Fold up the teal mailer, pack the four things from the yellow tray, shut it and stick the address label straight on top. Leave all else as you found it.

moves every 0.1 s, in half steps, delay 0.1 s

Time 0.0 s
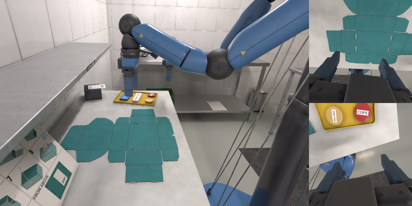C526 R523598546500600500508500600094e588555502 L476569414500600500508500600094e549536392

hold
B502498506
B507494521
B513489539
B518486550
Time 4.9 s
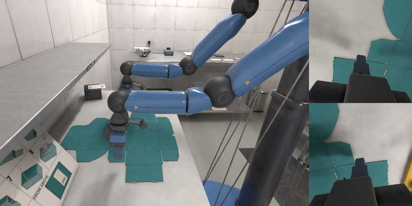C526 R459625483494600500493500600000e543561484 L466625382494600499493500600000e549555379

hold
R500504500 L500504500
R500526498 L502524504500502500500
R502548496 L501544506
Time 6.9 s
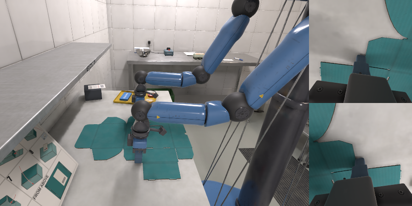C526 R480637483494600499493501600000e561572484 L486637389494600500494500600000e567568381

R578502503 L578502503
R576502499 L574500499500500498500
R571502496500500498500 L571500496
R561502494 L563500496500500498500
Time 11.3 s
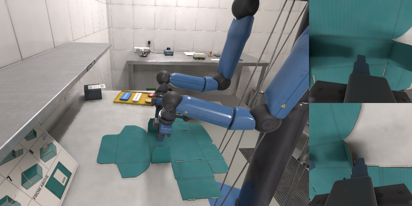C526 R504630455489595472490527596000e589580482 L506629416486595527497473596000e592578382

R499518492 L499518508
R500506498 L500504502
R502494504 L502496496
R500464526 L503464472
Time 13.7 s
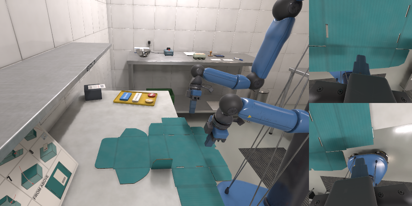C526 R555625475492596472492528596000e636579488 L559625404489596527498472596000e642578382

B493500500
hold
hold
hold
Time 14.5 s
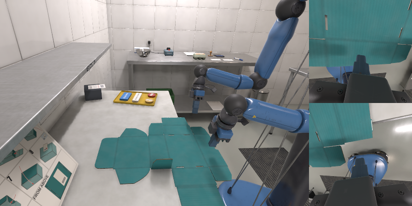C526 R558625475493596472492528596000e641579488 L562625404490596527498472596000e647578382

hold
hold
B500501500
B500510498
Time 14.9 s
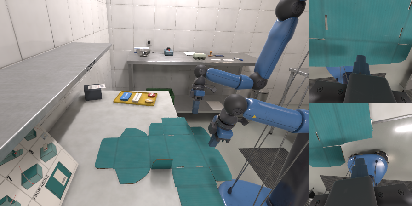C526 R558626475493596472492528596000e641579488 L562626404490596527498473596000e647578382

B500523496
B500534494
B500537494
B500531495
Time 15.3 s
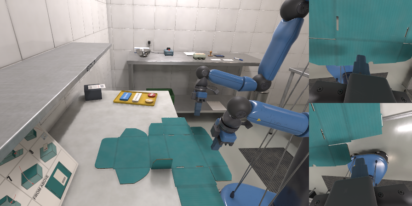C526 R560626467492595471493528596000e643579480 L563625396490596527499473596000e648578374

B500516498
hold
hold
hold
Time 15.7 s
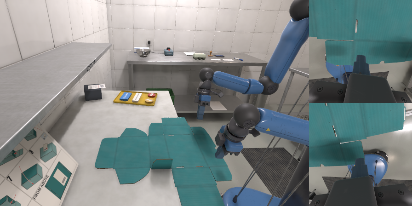C526 R561625459492596473494527596000e644579471 L563625388490595528500472596000e648578365

hold
hold
hold
hold
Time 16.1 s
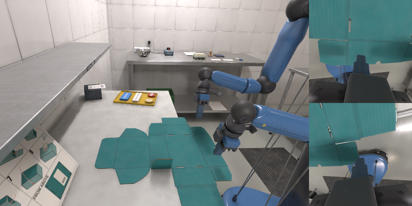C526 R560625461492596472494528596000e644579473 L563625390490596527500473596000e648578366

hold
hold
R460500505500498504500 L465500514490498501540 B500500500
R420498501500498506500 L429500519482494503540
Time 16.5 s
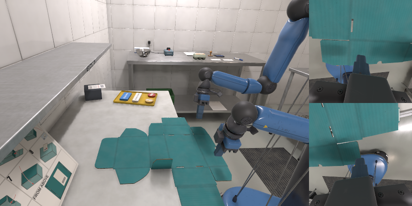C526 R560626461492596472494528596000e644579472 L563625390490596526499474596000e648578366

R404498498500498506500 L414500520480494503540
R402498497499498508500 L415502518480494503540
R406498500499498508500 L418500521478494503540
R410496502499498508500 L422500525480494505540
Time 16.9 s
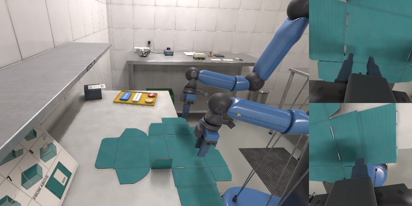C526 R538625460487595471490528596000e628575473 L544626394487599510495489599042e632573371

R410496504499498508500 L432516524484496505536
R410498502499498508500 L445534518488496503500
R412510498499498508500 L467540510
R416524492 L488536501
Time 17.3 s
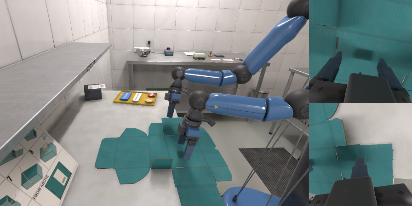C526 R518625461483594470487528595000e610567474 L530631399485599498492501600085e616563378

R435532482 L500528498
R456536469 L502518500
R476530472 L504514500
R491512487 L504518500
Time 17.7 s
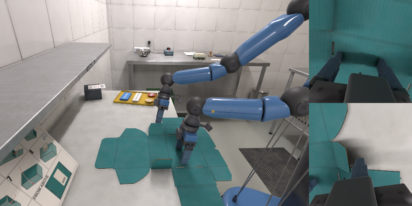C526 R505633456482594470486528595000e592553472 L529636399485599499492500600085e613560379

L504522500
hold
hold
hold
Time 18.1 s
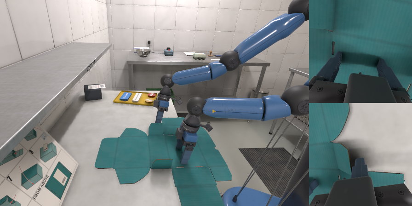C526 R505633455481594470486527595000e590550472 L529636399484599498492500600085e613560379

hold
hold
L504522500
R494504502
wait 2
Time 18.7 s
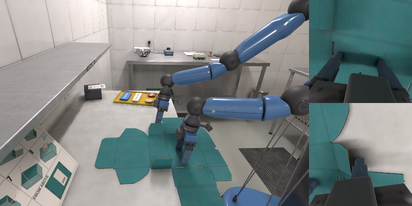C526 R505633455481594470486527595000e589549472 L529636399484599498492500600085e612560379

R496504500
hold
R496502498
R497490486
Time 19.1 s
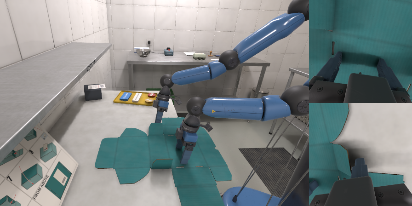C526 R504633455481594470486527595000e589549472 L529636399484599499492500600085e612560379

R500480470
R501480454
R502484440500500500500
R500482434500500504500
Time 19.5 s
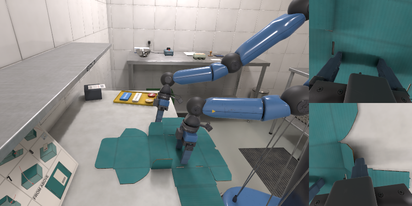C526 R505629450481594471487527595000e592552469 L529636399484599498492500600085e612560379

R500480438499500508500
R502496436
R502514436
R500536442
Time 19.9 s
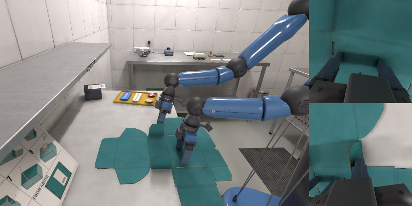C526 R506626435477593471485526595000e596556463 L529636399484599498492500600085e612560379

R499550454
R498540474
R497522492
hold
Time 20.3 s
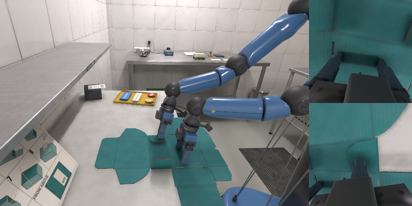C526 R507634425478593471485527595000e593552458 L529636399484599499492500600085e612560379

R496504504
R494476526
R492448556
R490458586500500496500
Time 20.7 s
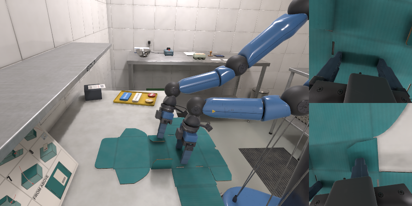C526 R506631427478593471485527595000e594553459 L529636399485599499492500600085e613560379

R489484598501500492500
R492498566
R495502522500500496500
hold
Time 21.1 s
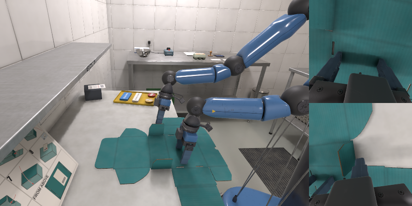C526 R505625444480594470486527595000e594554467 L529636399484599498492500600085e612560379

hold
hold
hold
R531502510 L504496498500500498460
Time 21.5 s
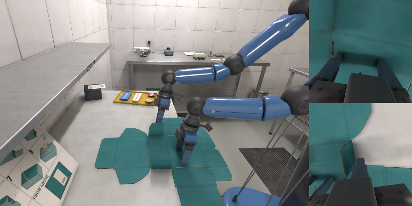C526 R505625444481594471487527595000e594554467 L529636399484599498492500600085e612560379

R567500515500500500540 L504470494500500498460
R576500497506500498540 L499454478504502504460
R567498464516502497540 L503462456511504509500
R551502433526504496540 L504476436517504509460
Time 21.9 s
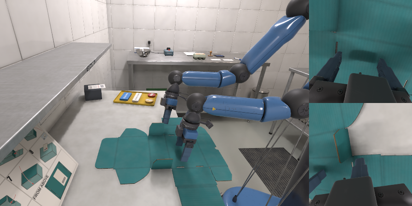C526 R516626446482594472487525596003e606565467 L529630397484599500493499600081e615563377

R530508414532506494540 L501488428519504509460
R514518407528504496540 L497496428517504509460
R510532410518504497539 L497496430517504509460
R508538436510502497500 L490496435517502509500
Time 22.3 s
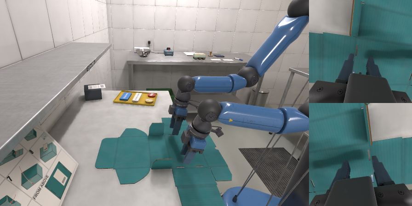C526 R524627428484599494491505599061e609565456 L529627382477596514496485599025e622568368

R506536474504500498500 L482498441515502509500
R504528498 L465502456510502507500
R502522504 L443508476
R498520502 L432510497
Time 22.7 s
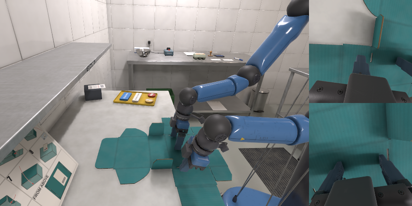C526 R525635420485599499492500600086e606561450 L526626370472593524499474597000e621567360

R498524502 L431512513500500500500
R498528502 L449510517
L475504508
L492504501
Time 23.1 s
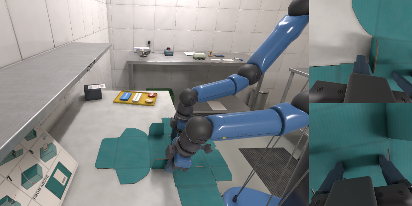C526 R525636420485599499492500600086e605560450 L512628371471592525500473596000e605555360

hold
hold
hold
L494506500
L490508499
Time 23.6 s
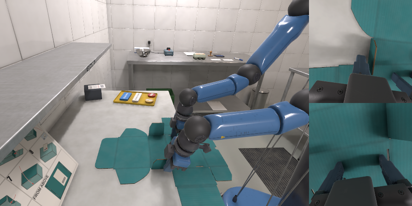C526 R525636420486599499492500600086e605560450 L512628371471592525500474596000e605555360

R498528500 L488508499
hold
hold
L494502506
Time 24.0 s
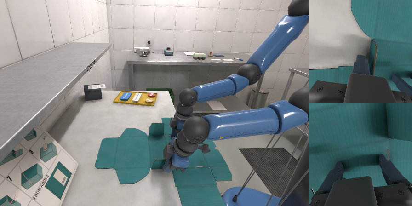C526 R525636420486599499492500600086e605560449 L511629371471592525500474596000e604554360

L493500516500500500500
L492490536500500504500
L490482555499500508500
L490496563
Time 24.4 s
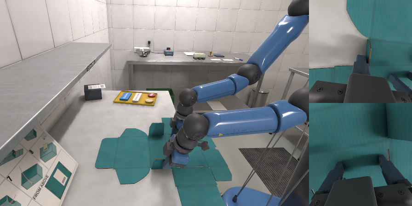C526 R525636420486599499492500600086e605560450 L511627375470592525500474597000e605555362

L490516563
L488538557
L489552545
L492542526
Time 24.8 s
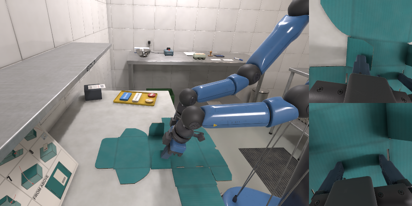C526 R525636420486599499492500600086e605560449 L510628387467591525501474597000e605555368

L495524510
hold
L494506498
L496480476
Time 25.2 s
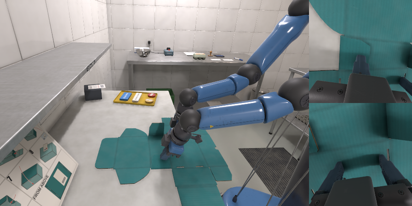C526 R525636420485599499492500600086e605560449 L509633392467591525501474597000e602551370

L499452448
L501460418500500496500
L503486400501500492500
L499500430501500492500
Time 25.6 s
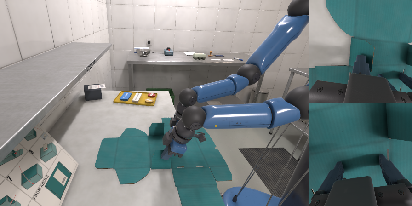C526 R525636420486599499492500600086e605560449 L510626382468592525501474597000e606556365

L496506474
hold
hold
hold
